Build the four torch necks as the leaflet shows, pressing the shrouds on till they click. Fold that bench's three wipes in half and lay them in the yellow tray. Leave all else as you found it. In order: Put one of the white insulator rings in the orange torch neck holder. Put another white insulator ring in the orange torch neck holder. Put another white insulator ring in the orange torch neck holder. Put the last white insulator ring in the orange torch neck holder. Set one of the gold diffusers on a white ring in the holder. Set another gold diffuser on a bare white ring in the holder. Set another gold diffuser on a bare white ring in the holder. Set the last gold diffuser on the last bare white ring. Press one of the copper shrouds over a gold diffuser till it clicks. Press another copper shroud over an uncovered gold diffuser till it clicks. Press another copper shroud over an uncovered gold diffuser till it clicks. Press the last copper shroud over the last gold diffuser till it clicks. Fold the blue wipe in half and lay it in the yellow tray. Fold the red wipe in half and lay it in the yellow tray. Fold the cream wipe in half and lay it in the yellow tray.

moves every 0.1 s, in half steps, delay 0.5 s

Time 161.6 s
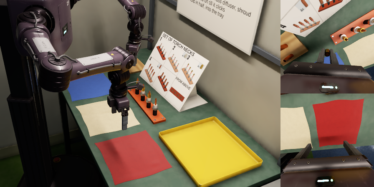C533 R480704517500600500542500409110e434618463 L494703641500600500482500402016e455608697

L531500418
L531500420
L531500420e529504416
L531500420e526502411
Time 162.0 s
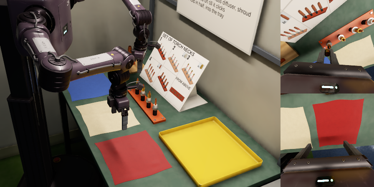C533 R480704517500600500542500409110e434618463 L503704620500600500482500402016e471608678

L533500419e519502406
L531500420
L527500430
L523500441
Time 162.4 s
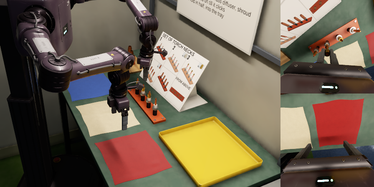C533 R480704517500600500542500409110e434618463 L509704604500600500483500402016e477610665

L515500460
L508498479
L503498492
hold
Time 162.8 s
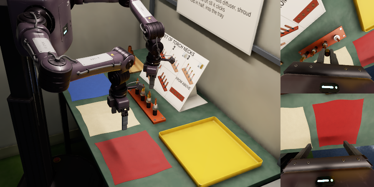C533 R480704517500600500542500409110e434618463 L517705583500600500482500402016e482611641

hold
hold
hold
hold
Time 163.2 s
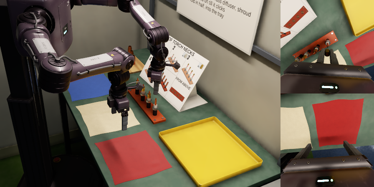C533 R480704517500600500542500409110e434618463 L521705575500600500482500402016e481612633

hold
L497498506
L497500508
hold
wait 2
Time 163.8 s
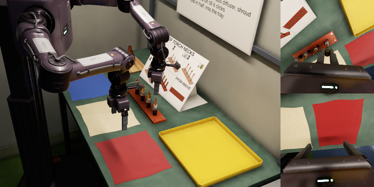C533 R480704517500600500542500409110e434618463 L521705575500600500482500402016e481612633

L498504502
L498512502
L498518502
L497520504
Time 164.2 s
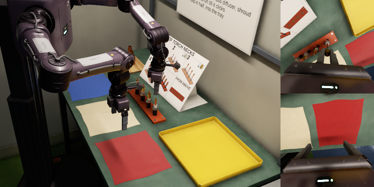C533 R480704517500600500542500409110e434618463 L521705575500600500482500402016e481612633

L497514504
L498508502
L498504502
hold
hold
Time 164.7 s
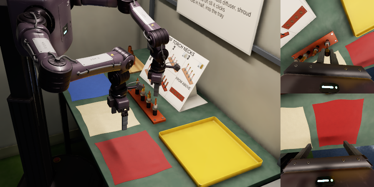C533 R480704517500600500542500409110e434618463 L521708575500600500482500402016e481613633

hold
L497502504
L497506504
L497510504
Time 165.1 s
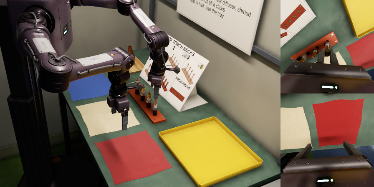C533 R480704517500600500542500409110e434618463 L521711575500600500482500402016e481615632

L498510502
L498508502
L497508504
L495508503
L495508503
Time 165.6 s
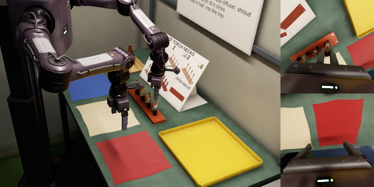C533 R480704517500600500542500409110e434618463 L521712575500600500482500402016e481616632

L497508504
L497510504
L497510504
L497508504
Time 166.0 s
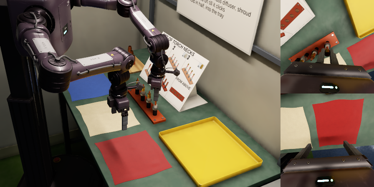C533 R480704517500600500542500409110e434618463 L521714575500600500483500402016e481617631

L497508504
L497508504
L497510504
L497510504
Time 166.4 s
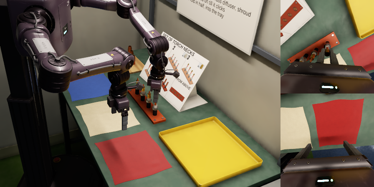C533 R480704517500600500542500409110e434618463 L521717575500600500482500402016e481618631

L497508504
L497508504
hold
hold
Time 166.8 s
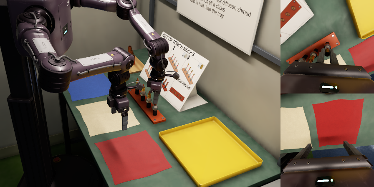C533 R480704517500600500542500409110e434618463 L521719575500600500482500402016e480620630

hold
L497498504500500500512
hold
hold
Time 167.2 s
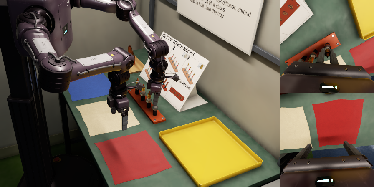C533 R480704517500600500542500409110e434618463 L521721575500600500483500402016e480621630

hold
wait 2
L496492499
L496482501
L497466504
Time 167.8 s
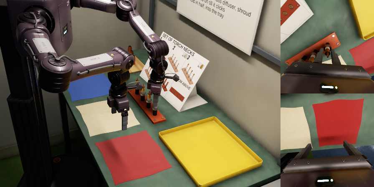C533 R480704517500600500542500409110e434618463 L521721576500600500483500402028e480621630

L497446504e503466509
L494436511
L489436525
L480454545
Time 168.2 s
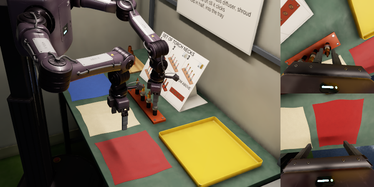C533 R480704517500600500542500409110e434618463 L521720575500600500482500402028e480621630

L471480570
L465496583500500500503
L462500587e487490585
L462500589
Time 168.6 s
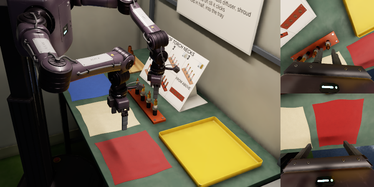C533 R480704517500600500542500409110e434618463 L520707577500600500482500402028e482613636

L462500587
L462500587
L462502587
L464502587500500502503e463494572
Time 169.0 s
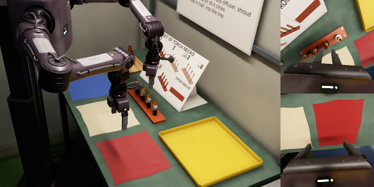C533 R480704517500600500542500409110e434618463 L513704594501600500483500402031e480610656

L464502587e459492572
L462502587500500500500e451496568
L462502587
L464500585
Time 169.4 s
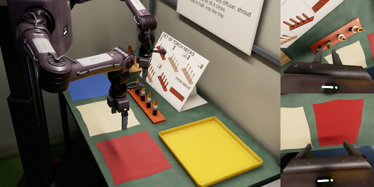C533 R480704517500600500542500409110e434618462 L506705611501600500482500402031e476609670

L462500585
L462502587500500500503
L464502587
L464500585
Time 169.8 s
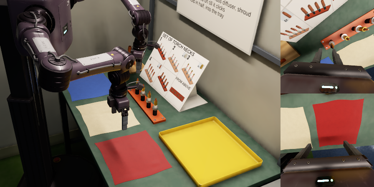C533 R480704517500600500542500409110e434618463 L498705633500600500482500402034e462608691

L464500585
L466502585
L470504586
L472504588
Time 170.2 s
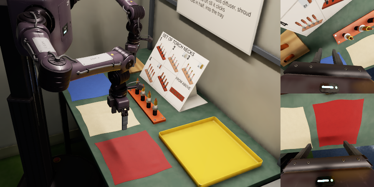C533 R480704517500600500542500409110e434618463 L491706650500600500482500402034e450609702

L472504588
L472504586
L470502586
L470502586e449508501
